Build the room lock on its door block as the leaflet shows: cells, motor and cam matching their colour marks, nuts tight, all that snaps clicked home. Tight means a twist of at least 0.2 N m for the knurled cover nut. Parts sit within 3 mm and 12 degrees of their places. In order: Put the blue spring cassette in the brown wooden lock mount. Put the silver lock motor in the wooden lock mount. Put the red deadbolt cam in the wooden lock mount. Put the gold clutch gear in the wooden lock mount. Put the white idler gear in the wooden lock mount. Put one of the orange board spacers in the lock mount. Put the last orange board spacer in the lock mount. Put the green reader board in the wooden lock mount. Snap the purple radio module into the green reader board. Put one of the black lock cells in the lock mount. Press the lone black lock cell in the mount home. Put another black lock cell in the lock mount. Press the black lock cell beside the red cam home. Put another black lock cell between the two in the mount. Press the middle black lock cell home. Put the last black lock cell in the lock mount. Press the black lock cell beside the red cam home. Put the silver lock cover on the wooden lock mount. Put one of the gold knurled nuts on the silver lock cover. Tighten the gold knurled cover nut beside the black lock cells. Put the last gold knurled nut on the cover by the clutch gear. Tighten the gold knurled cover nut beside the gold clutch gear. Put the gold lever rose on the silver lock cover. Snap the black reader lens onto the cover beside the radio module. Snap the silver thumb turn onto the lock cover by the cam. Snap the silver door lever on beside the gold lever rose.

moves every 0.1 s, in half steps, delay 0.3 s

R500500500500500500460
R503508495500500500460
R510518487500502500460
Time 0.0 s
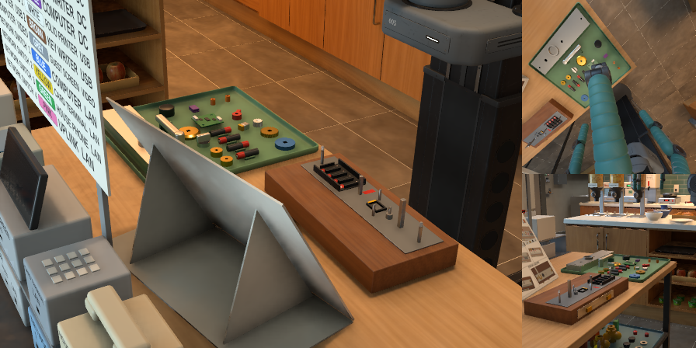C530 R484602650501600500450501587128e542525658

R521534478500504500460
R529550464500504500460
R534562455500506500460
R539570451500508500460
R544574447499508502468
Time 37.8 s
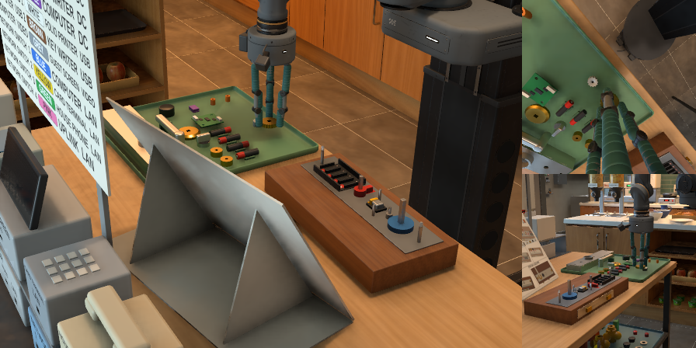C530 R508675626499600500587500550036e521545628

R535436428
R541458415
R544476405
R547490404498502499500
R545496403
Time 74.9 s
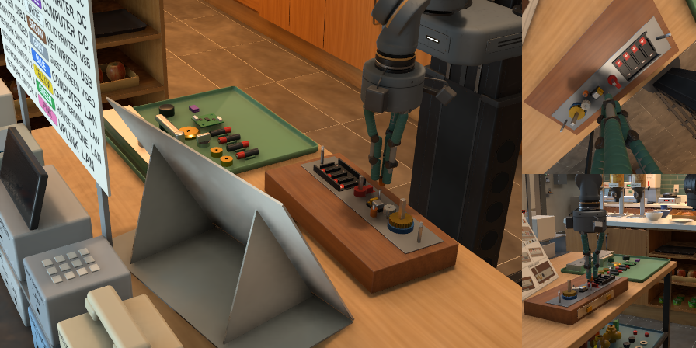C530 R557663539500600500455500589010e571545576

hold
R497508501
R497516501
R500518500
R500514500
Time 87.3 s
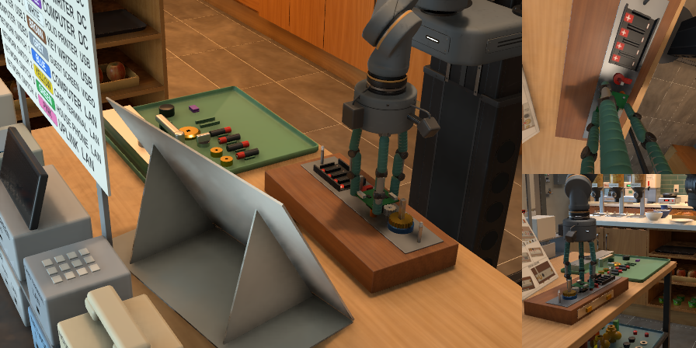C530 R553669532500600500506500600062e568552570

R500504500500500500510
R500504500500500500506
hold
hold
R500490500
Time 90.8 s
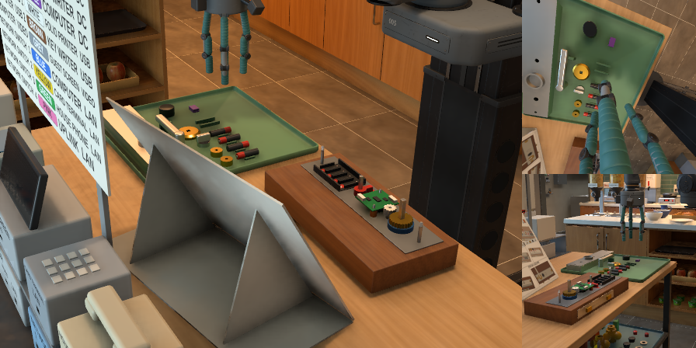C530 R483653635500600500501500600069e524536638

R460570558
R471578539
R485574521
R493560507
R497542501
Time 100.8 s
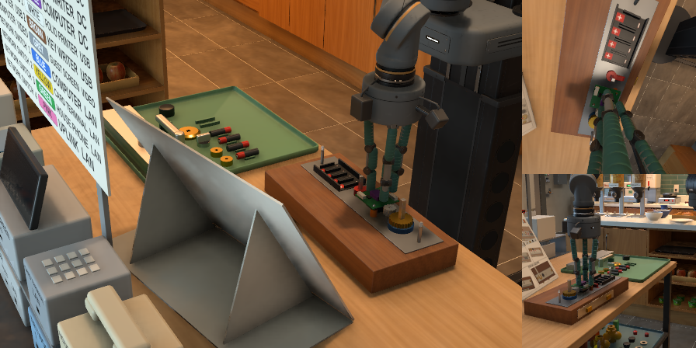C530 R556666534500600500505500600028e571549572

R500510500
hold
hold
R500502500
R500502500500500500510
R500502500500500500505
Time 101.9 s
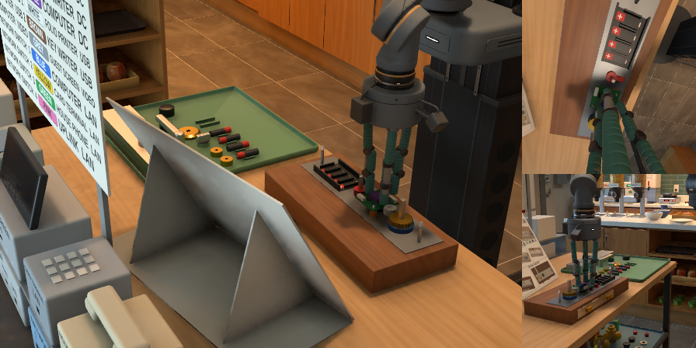C530 R556667534500600500505500600033e571550571

R480460521501496498500
R462460542501492498500
R443470562500488500500
R432482573502484501500
R429490578502482501500
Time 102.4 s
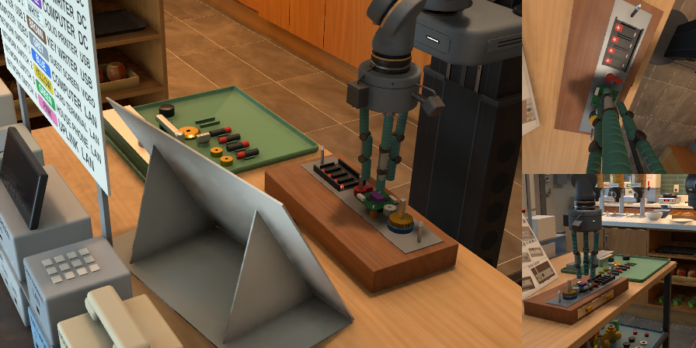C530 R554660537500600500502500600033e571546575

R429496578501482498500e457486544
R429500578501480498500e455492543
R429500578502478501500e449492544
R426500579502478501500
R427500580502478501500
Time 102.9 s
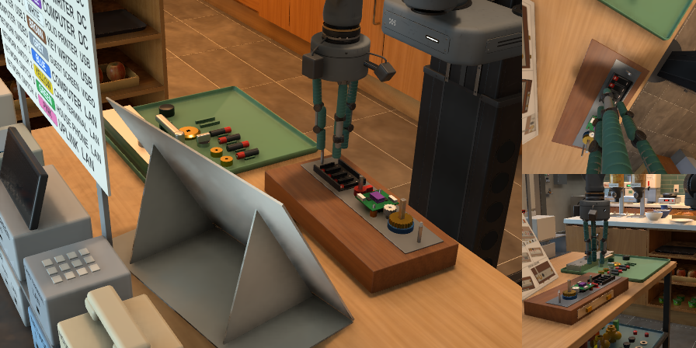C530 R535656558501600499487501599033e560539588

R428502580502478501500
R429502578502480501500
R429510578503480499500
R430522576503482499500
R437540569502484501500
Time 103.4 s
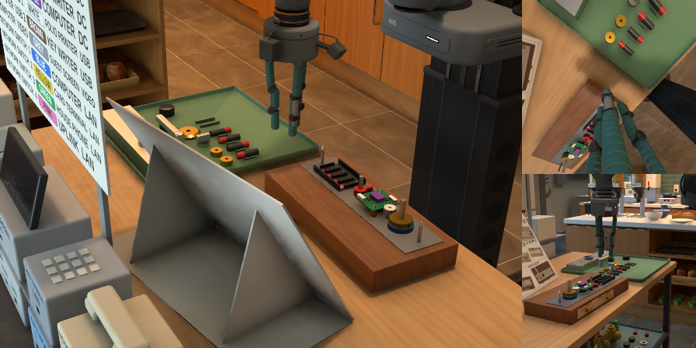C530 R514657579500600499466501594033e545537601

R446556558499486502500
R462564540499490502500
R478564524
R492552509502498501500
R497534501
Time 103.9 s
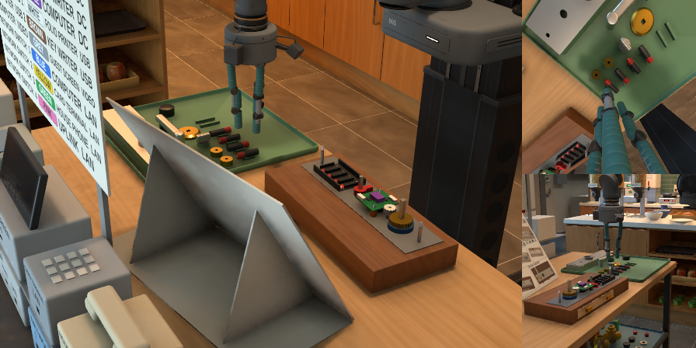C530 R497667598501600500451501587033e527542612

R498516499
R500506500
hold
hold
hold
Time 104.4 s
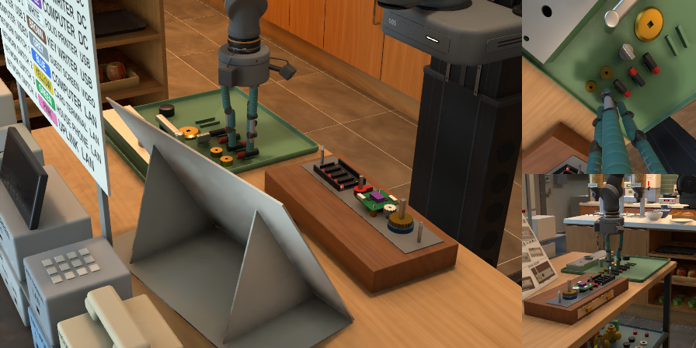C530 R495677600500600500450500587033e519551611

R502510504
R505520508
R505522508
R501518503
R500512500
hold
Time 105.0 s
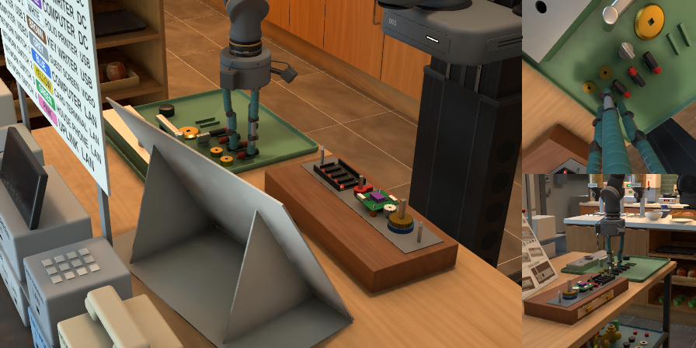C530 R496680601500600500450500587033e518552611

hold
hold
R500502500
hold
hold
R500500500500502500478
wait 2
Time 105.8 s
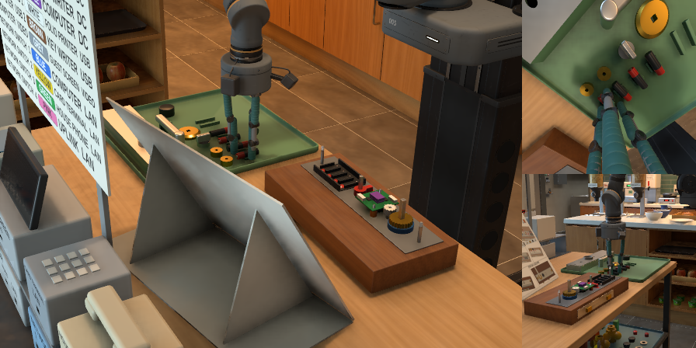C530 R496682601500600500450500587033e517554611

hold
hold
hold
hold
hold
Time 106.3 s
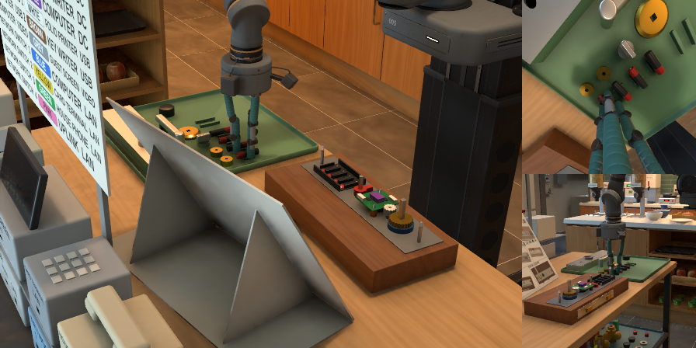C530 R496682601500600500451500587023e517554611

R499492502
R499476502
R504452498
R511428493
R523414481
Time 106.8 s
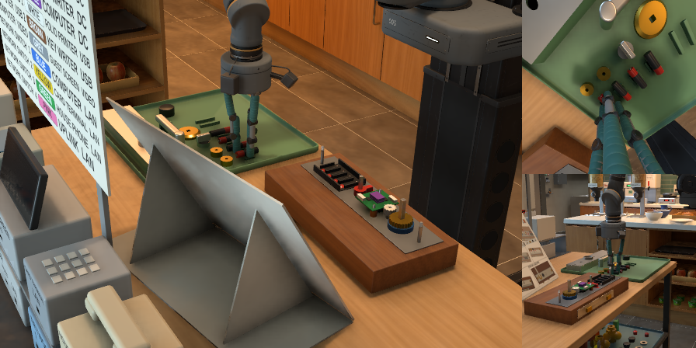C530 R496681601500600500451500587022e517553611

R540414469500502500500
R559430454501504498500
R573452439
R581474433501502498500
R585490430
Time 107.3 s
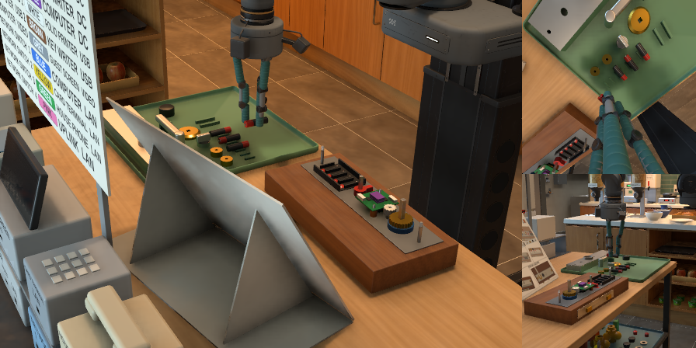C530 R502660596499600499452500588021e531540613

R586502428500502500500
R583510429
R574522437498502499500
R561534451
R540538469
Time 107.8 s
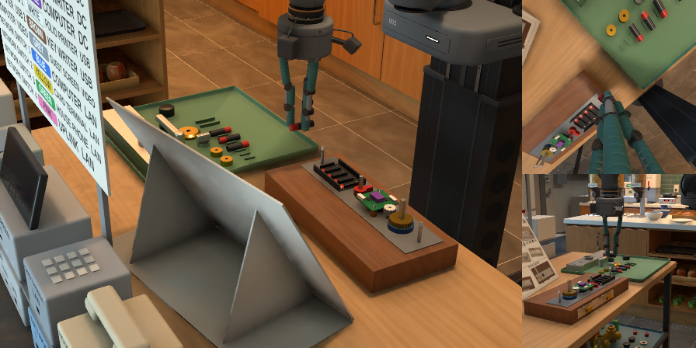C530 R525656578499600501454499589021e549534603

R518534485
R502524497
R500510500
hold
hold
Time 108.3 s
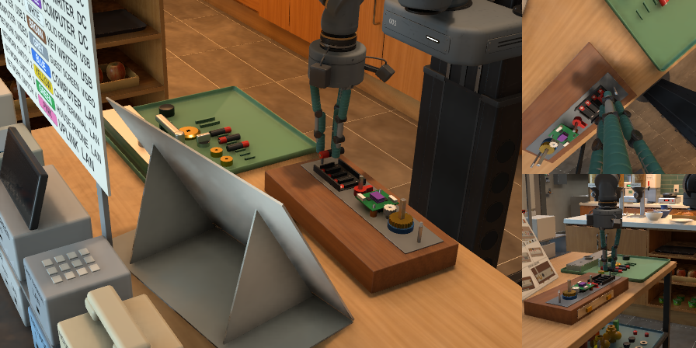C530 R537665568500600500454499589021e555539591

R500500500
hold
hold
R498510499
R498518496
R498516496
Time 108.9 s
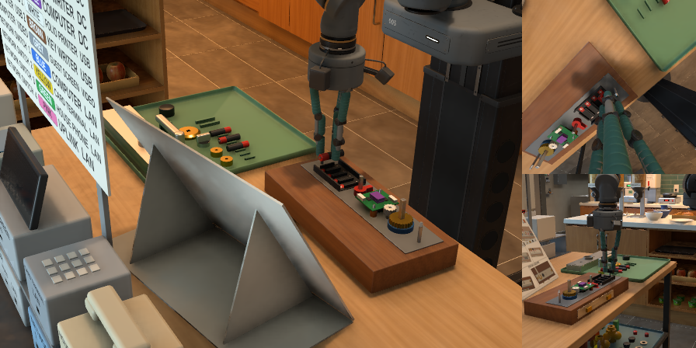C530 R536665568500600500454500589021e554539590

R499512497
hold
hold
hold
R502500501500500500510
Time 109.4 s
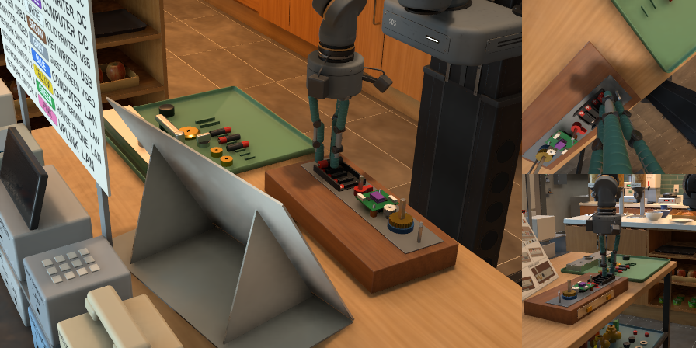C530 R536669568500600500454500589021e552542588

R502500501500500500504
hold
hold
R500494500
R499482502
R495480509
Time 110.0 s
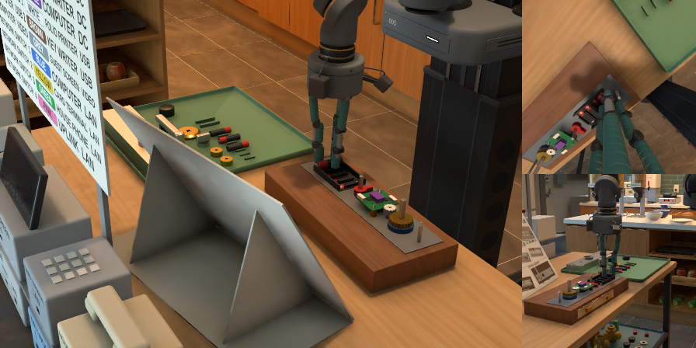C530 R536669568500600500454500589026e553542588

R488490519
R487504520
R493518512
R498522503
R500518500
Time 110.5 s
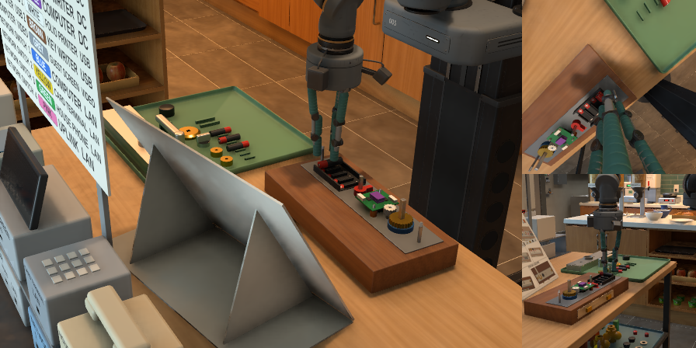C530 R535666570500600500454500589026e553540591

R500510500
R499500502
R499496502
R500496500
hold
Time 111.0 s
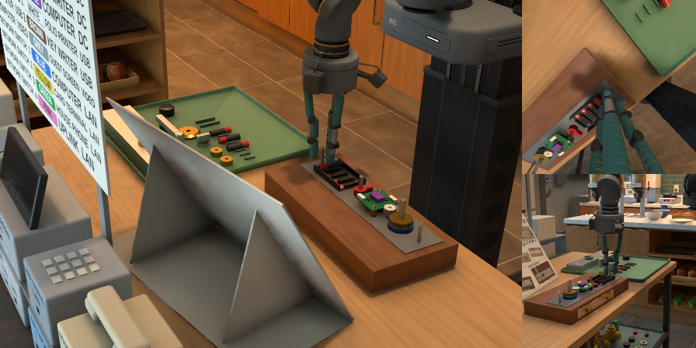C530 R534669571500600499454501589026e550541591

hold
hold
R500482500501500498505
R498464503
R481456519
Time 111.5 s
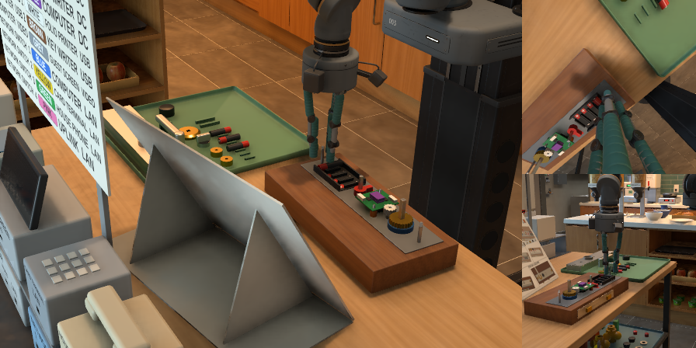C530 R534668571500600500454500589026e551541591

R463458538
R441468558500498500500
R427480573
R421490578
R422496577500498500500
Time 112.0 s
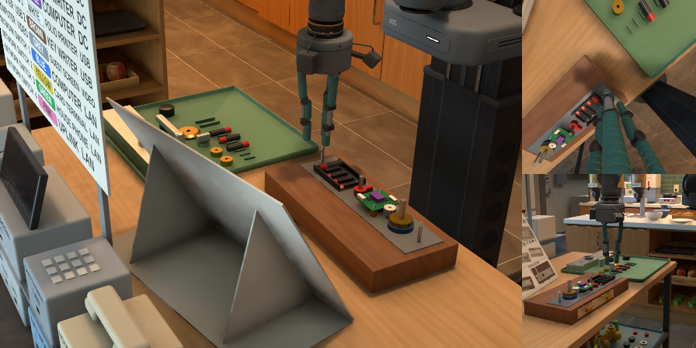C530 R530659575500600500454500589031e552535598

R422500577502498501500
R422502577502498501500
R422510577
R424520573502498501500
R432542569
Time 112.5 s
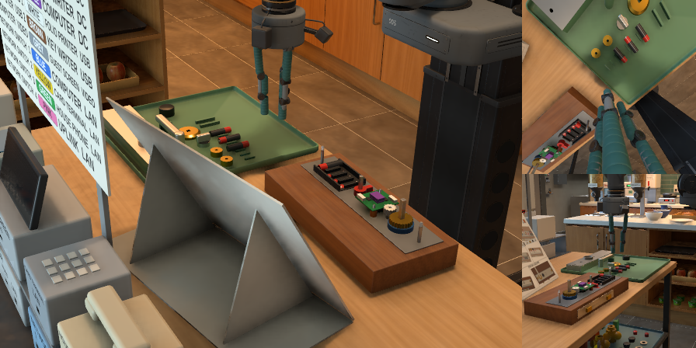C530 R509656596500600500453500588031e539534614

R440560559
R459570540
R476570523499498502500
R490554508
R496534502
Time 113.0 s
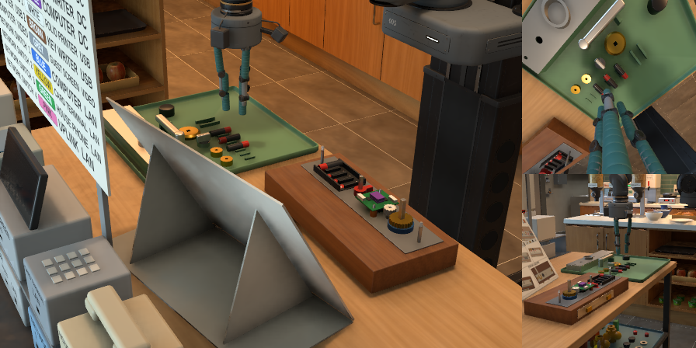C530 R489665615501600500451500587031e520542625

R500516500
R501506498
hold
hold
hold
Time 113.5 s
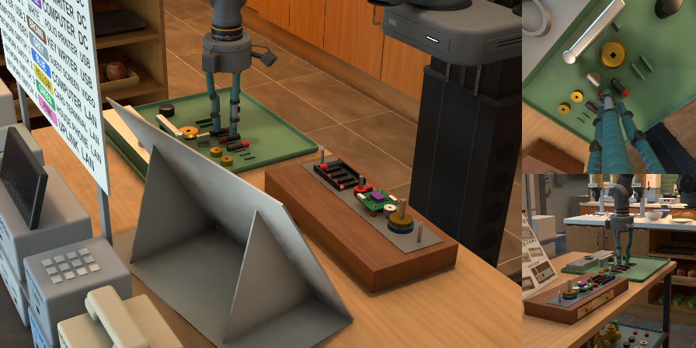C530 R486678618500600500450500587031e511551626

R499510502
R497518501
R498520499
R500516500
R500510500
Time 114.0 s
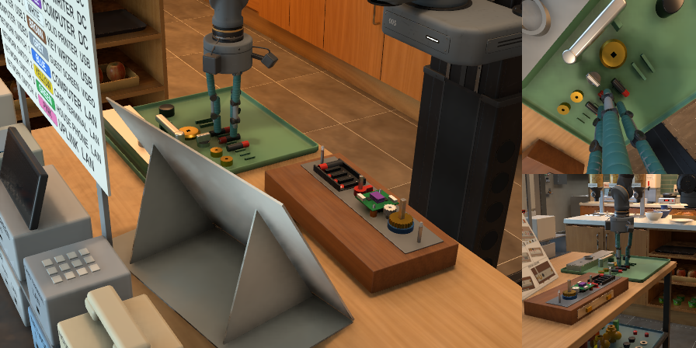C530 R486679618500600500450500587031e511552625

hold
hold
hold
hold
R500502500500500500481
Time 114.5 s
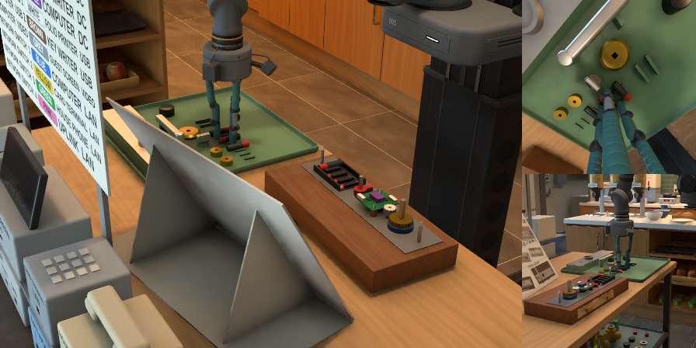C530 R486682618500600500450500587031e509554625

hold
hold
hold
hold
hold
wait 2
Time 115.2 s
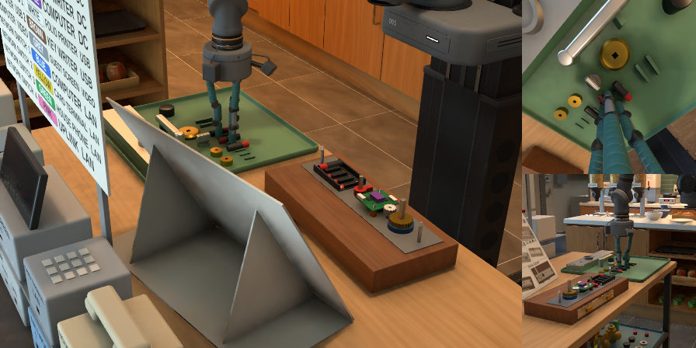C530 R486682618500600500450500587023e509554625

R500492500
R500476500
R506452494
R513428487
R527420472e563446485
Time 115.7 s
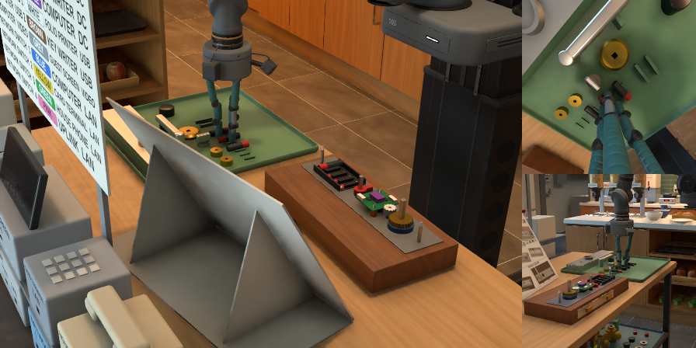C530 R486681618500600500451500587022e509554625

R543424453501502498500
R556440436
R567462426501502498500
R571480422
R573492420
